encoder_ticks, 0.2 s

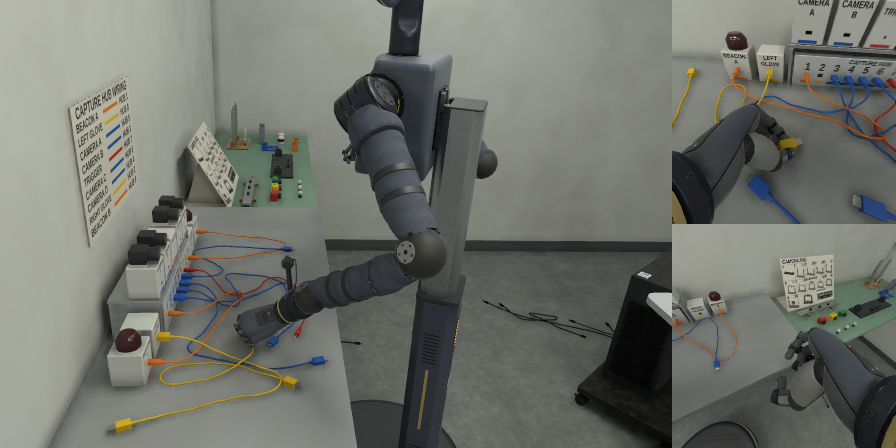R joints -46 13 52 137 71 -67 9, 264 -371 241, 19 49 -85, 93 -36 0, 17, tips 17 24 106, 17 69 108, 6 43 74, -10 40 66, -21 39 60. L joints -44 35 -8 106 -45 -20 135, 297 321 16, 43 -44 -79, -71 -70 1, 0, tips 16 -36 124, 16 -61 125, 5 -40 64, -9 -38 59, -20 -38 54. Torso joints 908. Base. Camera -223 1288 776, 28 -87 -40, -94 -33 5
1523,2198,2635,3606,2852,1286,2147,17,17,24,106,17,69,108,6,43,74,-10,40,66,-21,39,60,1544,2451,1959,3252,1532,1823,3582,0,16,-36,124,16,-61,125,5,-40,64,-9,-38,59,-20,-38,54,908,0,0,2048

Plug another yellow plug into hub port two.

1523,2197,2635,3605,2853,1286,2146,17,16,24,106,16,70,108,7,43,74,-10,41,66,-21,39,59,1533,2472,1957,3277,1548,1805,3582,0,21,-76,101,24,-22,102,6,-40,64,-10,-38,59,-19,-38,54,908,0,0,2048
